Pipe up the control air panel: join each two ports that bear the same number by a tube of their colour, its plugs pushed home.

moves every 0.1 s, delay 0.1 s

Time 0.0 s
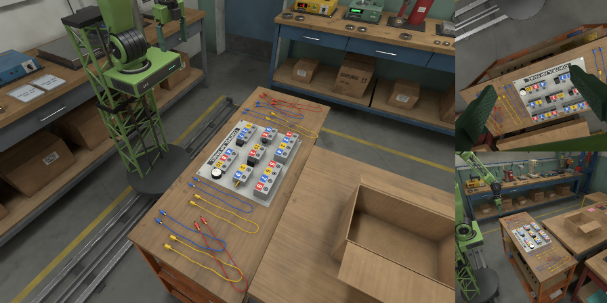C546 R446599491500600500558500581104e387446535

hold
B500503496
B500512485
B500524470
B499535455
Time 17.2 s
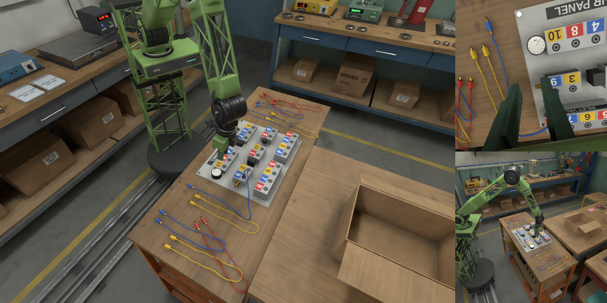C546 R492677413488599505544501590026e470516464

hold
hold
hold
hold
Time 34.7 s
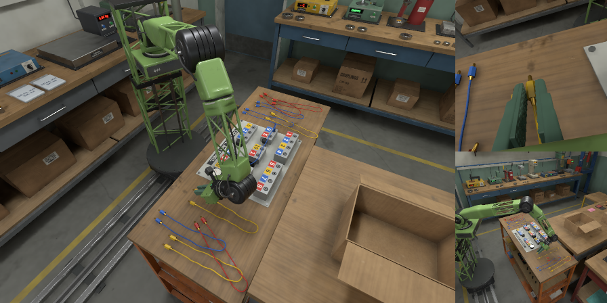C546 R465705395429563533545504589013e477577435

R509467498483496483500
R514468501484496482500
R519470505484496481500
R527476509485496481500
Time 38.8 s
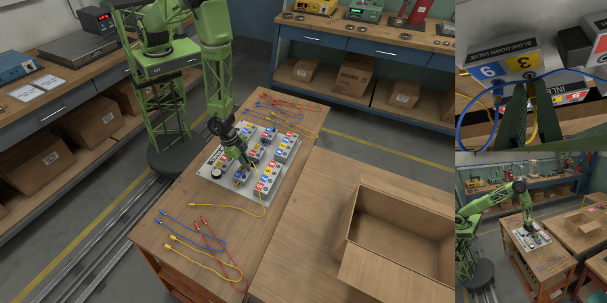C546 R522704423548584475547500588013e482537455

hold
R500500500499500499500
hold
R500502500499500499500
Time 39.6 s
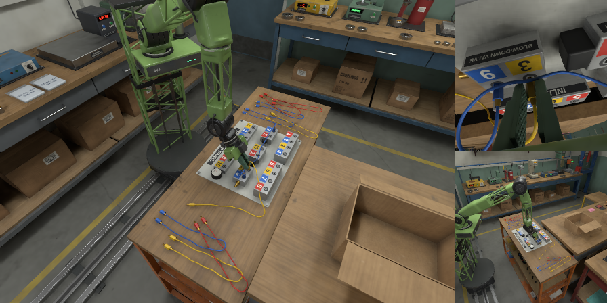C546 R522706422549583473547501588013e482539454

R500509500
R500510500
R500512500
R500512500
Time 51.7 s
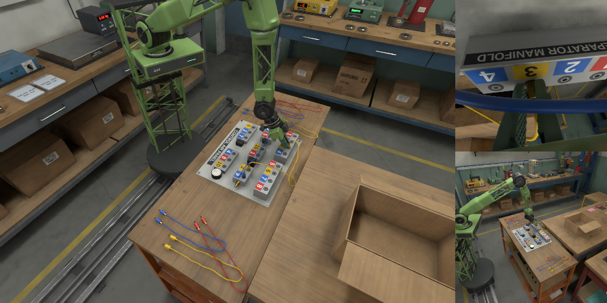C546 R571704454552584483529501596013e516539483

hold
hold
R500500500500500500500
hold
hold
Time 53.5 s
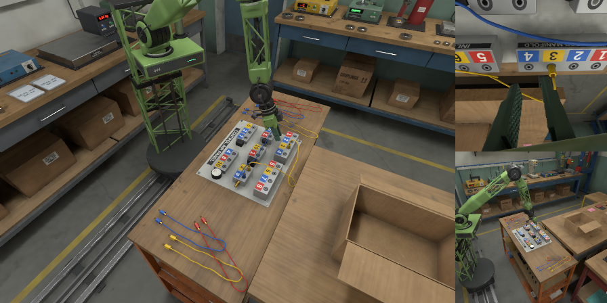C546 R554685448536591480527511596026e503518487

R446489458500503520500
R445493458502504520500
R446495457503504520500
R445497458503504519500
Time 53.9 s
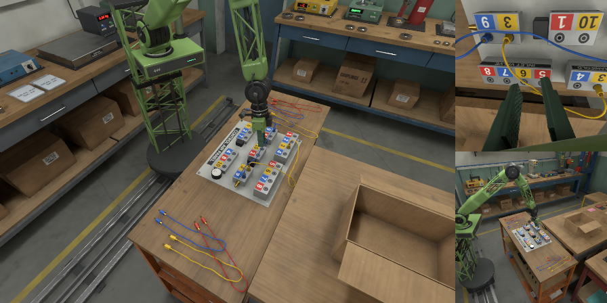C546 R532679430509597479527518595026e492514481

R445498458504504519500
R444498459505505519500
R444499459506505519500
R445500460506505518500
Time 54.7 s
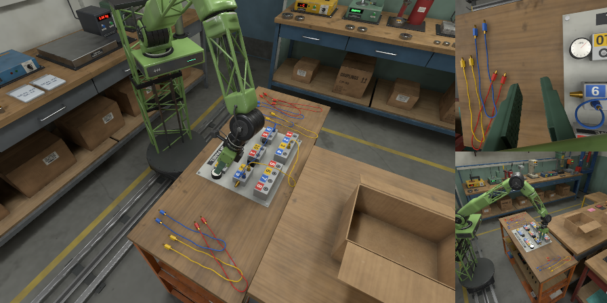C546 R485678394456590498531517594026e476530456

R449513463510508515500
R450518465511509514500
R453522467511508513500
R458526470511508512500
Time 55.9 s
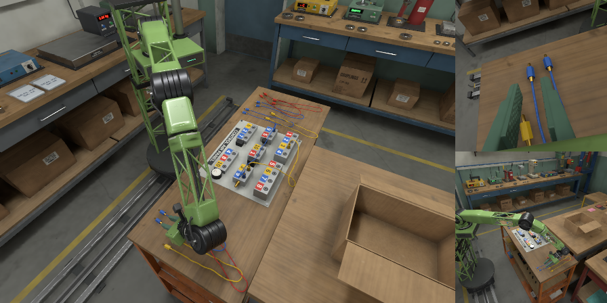C546 R439708360430555545554499584026e454604420

hold
hold
R495500504
R487501509
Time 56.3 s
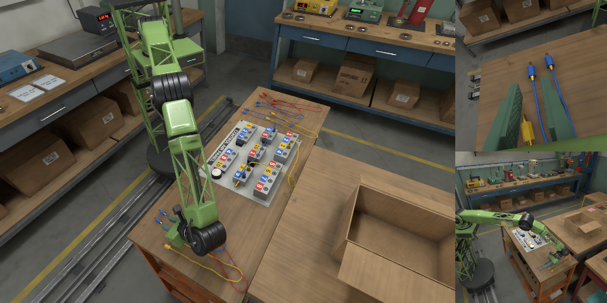C546 R439708360429554546554500584026e454606420

R481504513500501500500
R479507514
R483512511500501500500
R488514508
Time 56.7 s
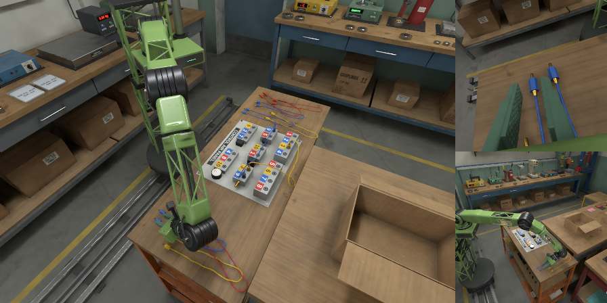C546 R432710365430554546555500584026e450600419

R493515505
R496513503
R498509501
R500504500
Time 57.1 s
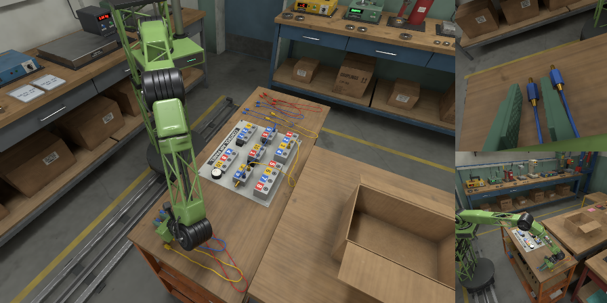C546 R428716367430554546555500583026e449602418

hold
R500500500500500500474
hold
hold
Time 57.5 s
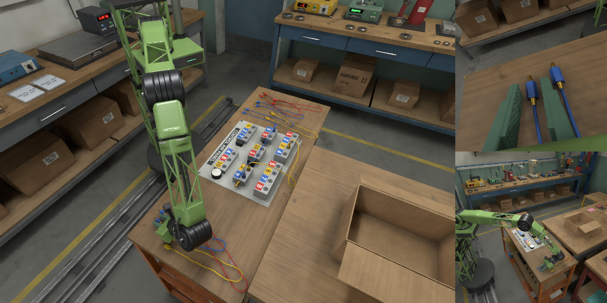C546 R428717367430554546555500583025e449603418

hold
hold
hold
hold
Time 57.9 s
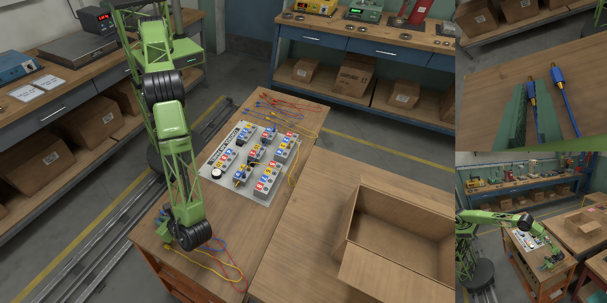C546 R428717367430554546555500583013e448603418

hold
R501483501499500499500
R503467502498500498500
R505461503494498494500
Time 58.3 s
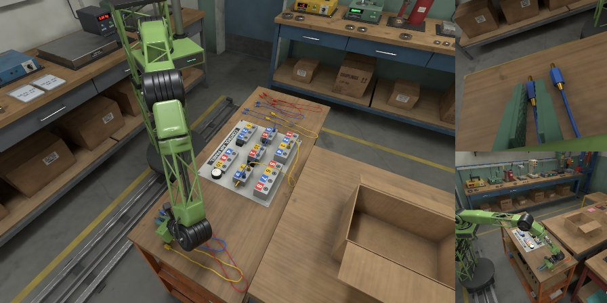C546 R428715367430555546555500583013e448600419

R506466503490497491500
R509465505488497489500
R512466509488497488500
R516468512488497487500
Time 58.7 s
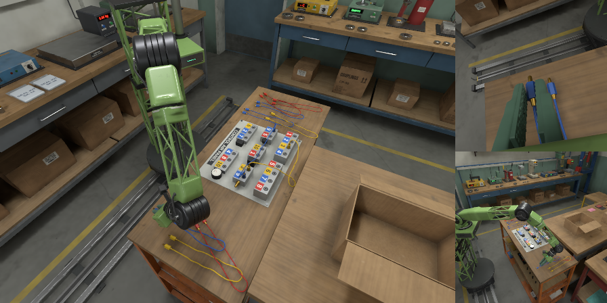C546 R431698369436568536552504585013e448573424

R522473520488496486500
R529479529488496485500
R534486534489496485500
R535490535489496485500
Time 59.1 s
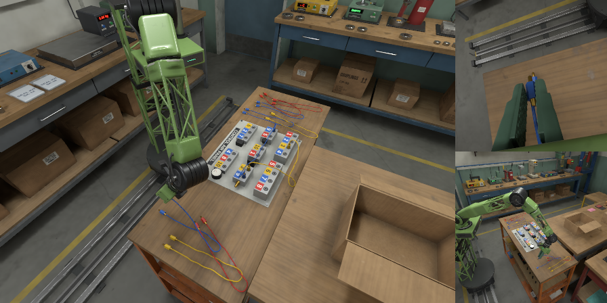C546 R440687378450585518548510587013e449544435

R535494535490497484500
R536496536491498484500
R536498536491498484500
R536498537491498484500
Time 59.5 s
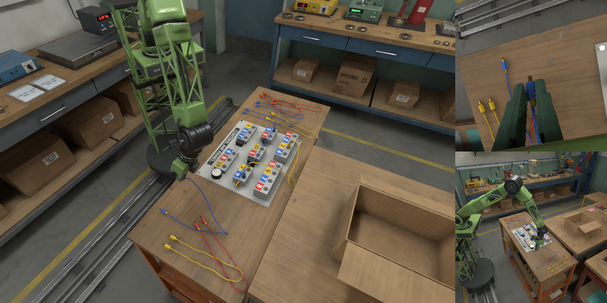C546 R455684394470595502546512588013e452525448

R537499537491499484500
R537500537492500484500
R537501537492499484500
R536502537493499484500
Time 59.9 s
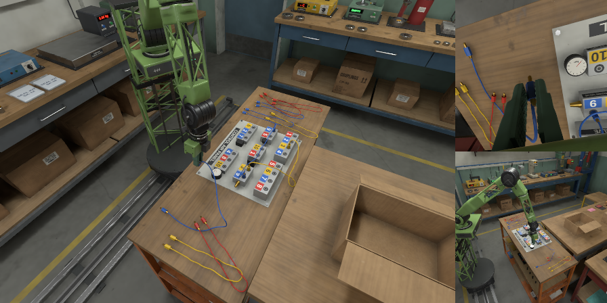C546 R470683410493599489548513587013e456514458

R536504538494500484500
R535507539494500485500
R536511540494500485500
R536513538495501485500
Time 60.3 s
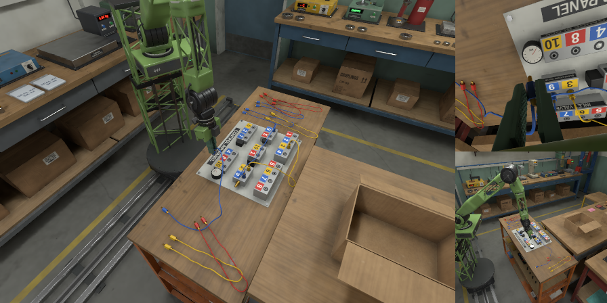C546 R485684427516596479550510586013e463511464

R534517536496501485500
R532522533497501486500
R527530528497501487500
R522535522498502489500
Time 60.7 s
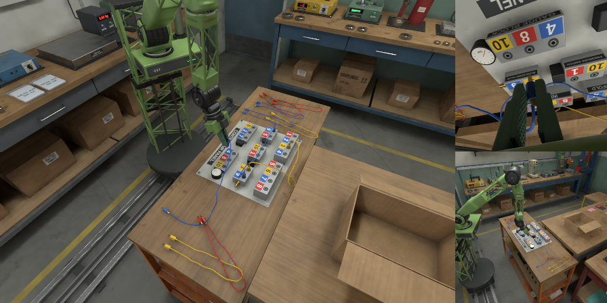C546 R500691443536589473554504584013e475519464

R513535514499502493500
R506530507
R502517502
hold
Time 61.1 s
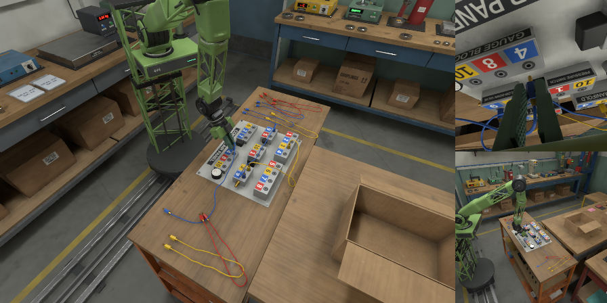C546 R506705450544584470556500583013e486537457

R499500500
hold
R500501500
hold
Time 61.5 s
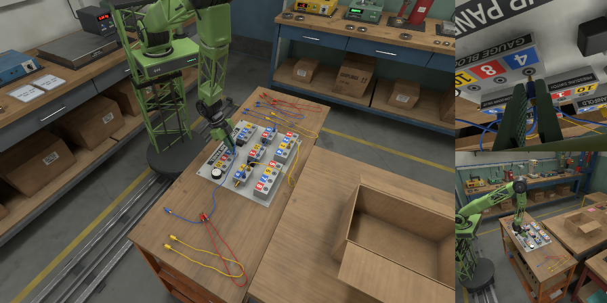C546 R506706450544584470556500583013e486538457

hold
hold
R500500501
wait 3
R500503499
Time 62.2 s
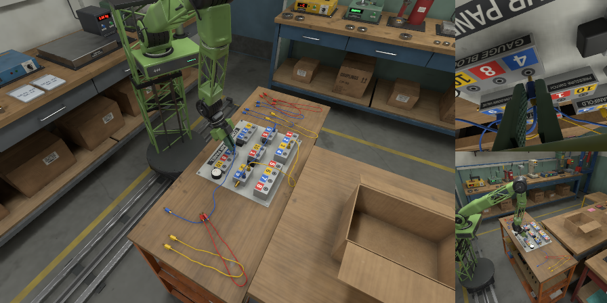C546 R506706450544584470556500583013e486538457

R500506499501500501500
R500508499
R500508500
R500510500
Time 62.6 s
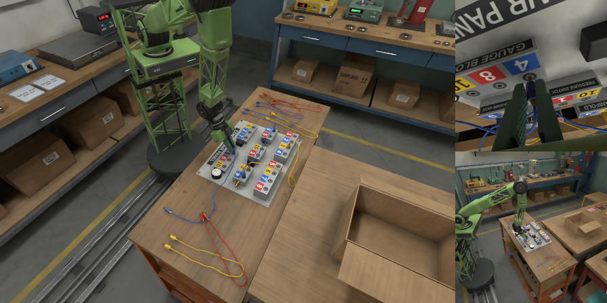C546 R506709450544585471556500583013e487540456

R500513500
R500514500
R500516500
R500513500
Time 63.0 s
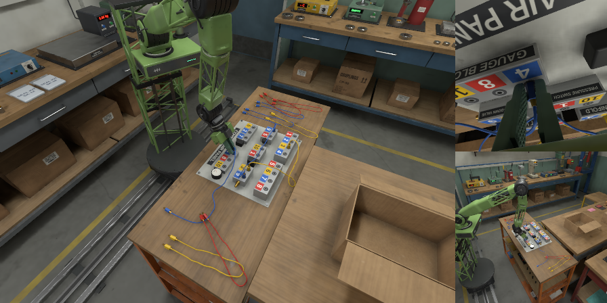C546 R506712450545584470555500583013e488544454

R500512500
R500506500
R500500500
R500499500
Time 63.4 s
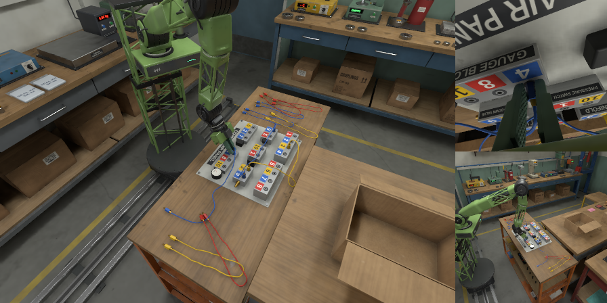C546 R506712450545584470555500583013e487544454

hold
R500498500
hold
hold
R500500500
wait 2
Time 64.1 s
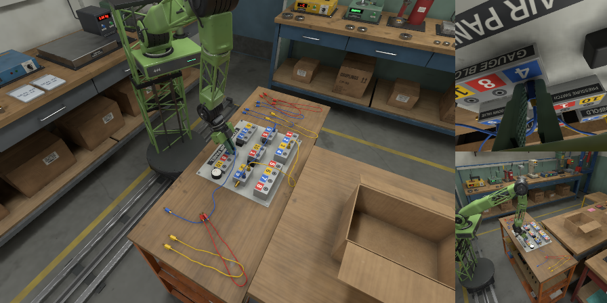C546 R506712450543585471556500583013e488543455

hold
R500500500500500500513
hold
hold
hold
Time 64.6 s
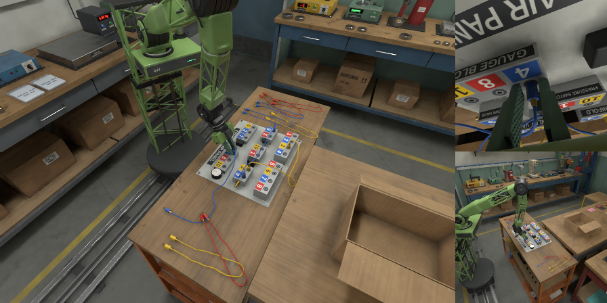C546 R506711450544585471556500583026e488543455

R498496501
R494485504
R490475507501501502500
R487467509506504509500
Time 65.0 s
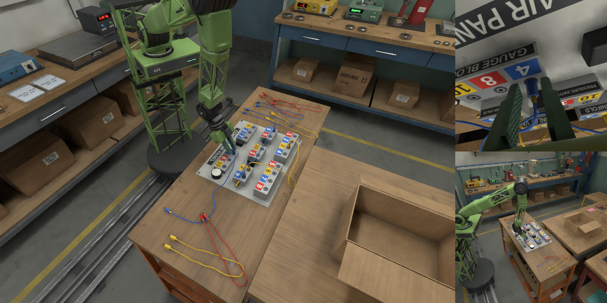C546 R505709451544585471556500583026e486540456

R486463509510508514500
R488458508512510515500
R489458501512512515500
R490462490512514513500
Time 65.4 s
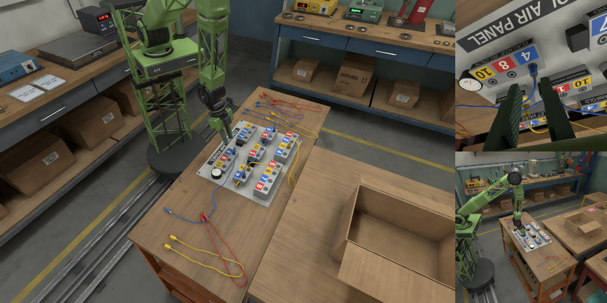C546 R499693454526594478564500577026e482518469

R489469481512516511500
R488479473512516510500
R488487471513516509500
R489492470513517508500
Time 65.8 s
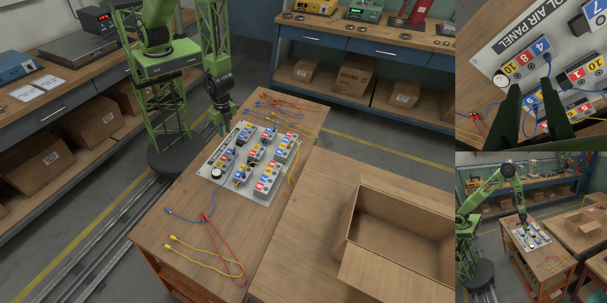C546 R494680447506599491579501561026e474505476

R488495471513516507500
R490498475513514506500
R492500480510511504500
R496500490505506502500
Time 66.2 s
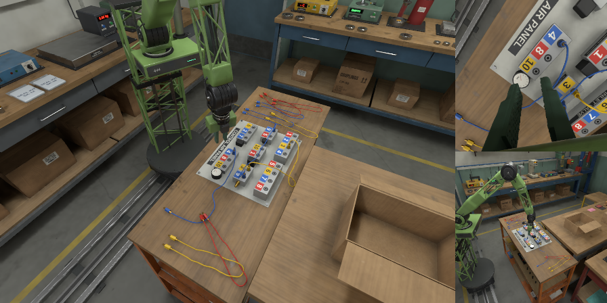C546 R490677435495599511591500541026e469509469

hold
hold
R500501500
hold
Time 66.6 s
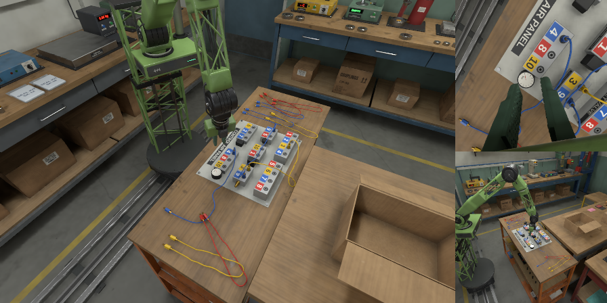C546 R489677432494599516593500536026e468511466

hold
R500500500 B503495502
B508484507
B514471513
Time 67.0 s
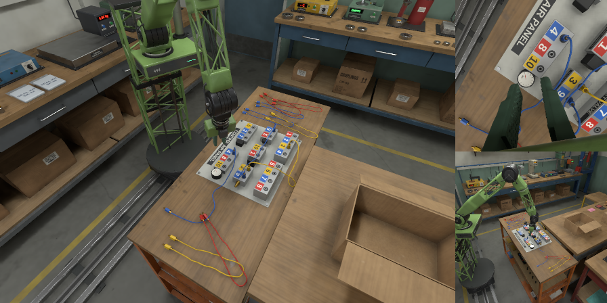C546 R489677431494599516593500537026e468511466

B520460518
B524452522
B525447524
B524445524
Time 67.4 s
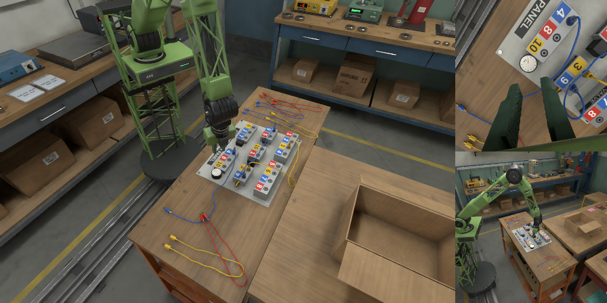C546 R489677419493599515591500542026e465511454

B522448523
B518455520
B513464516
B509476511
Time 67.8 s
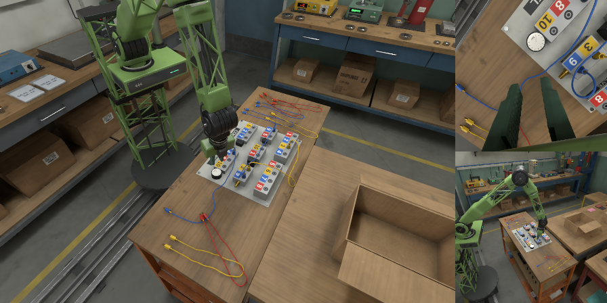C546 R487677406492599515588500548026e462511439

hold
hold
hold
hold
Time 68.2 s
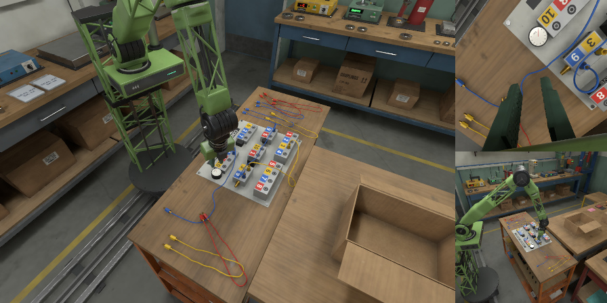C546 R487677405492599515587500549026e461511435

hold
hold
R498500488
R496501474501500501500
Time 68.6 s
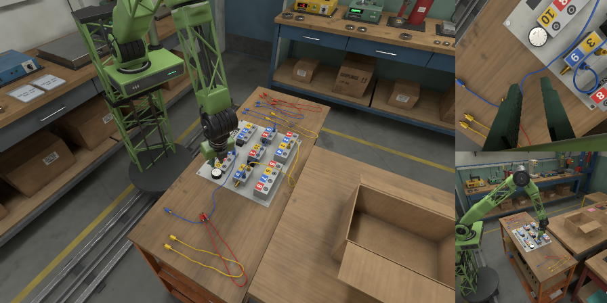C546 R487677404492599515587500549026e461511435

R493501464507501504500
R492500459512501507500
R491501453515501508500
R490503451517501509500
